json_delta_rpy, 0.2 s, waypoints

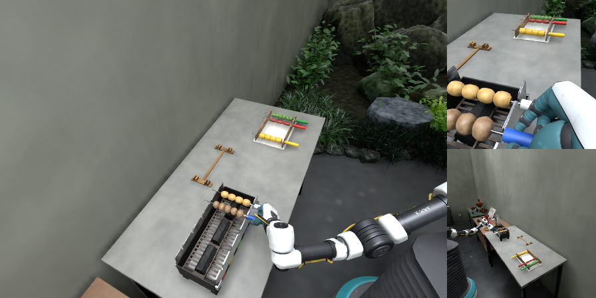R 684 -281 165, 52 -31 -80, -51 -86 0, 5, tips 15 31 124, 16 59 126, 7 44 69, -10 40 61, -20 38 56. Base. Camera 775 224 1030, 0 -72 -69, -100 6 -6

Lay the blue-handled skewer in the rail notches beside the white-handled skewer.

{"arm": {"position": {"x": -0.2, "y": 0.4, "z": -14.0}, "rotation": {"roll": 0.0, "pitch": -0.1, "yaw": 0.0}, "grip": 0.00, "thumb": {"thumb_x": 0.4, "thumb_y": 9.7, "thumb_z": -2.8}, "index": {"index_x": 1.0, "index_y": -10.1, "index_z": -3.3}, "middle": {"middle_x": -0.1, "middle_y": 0.0, "middle_z": 0.2}, "ring": {"ring_x": -0.2, "ring_y": 0.2, "ring_z": -0.1}, "little": {"little_x": 0.8, "little_y": -0.1, "little_z": 0.4}}, "base": {"forward": 0.0, "left": -0.2, "turn_left": 0.0}}
